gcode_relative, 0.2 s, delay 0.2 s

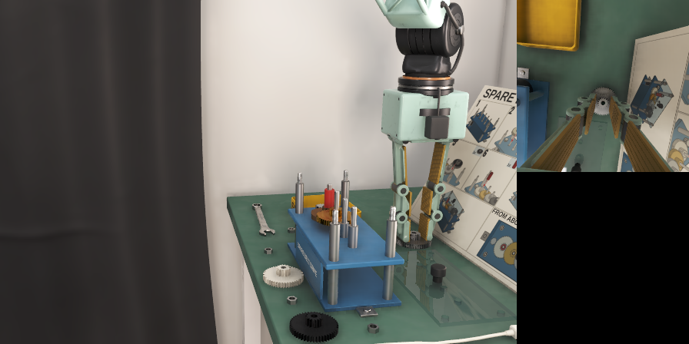R 704 -783 33, 0 0 -100, -1 -100 0, 29. Base. Camera -143 -348 370, 95 -17 -25, -18 -98 0

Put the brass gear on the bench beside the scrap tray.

G91 G1 X-2.6 Y5.5 Z27.6
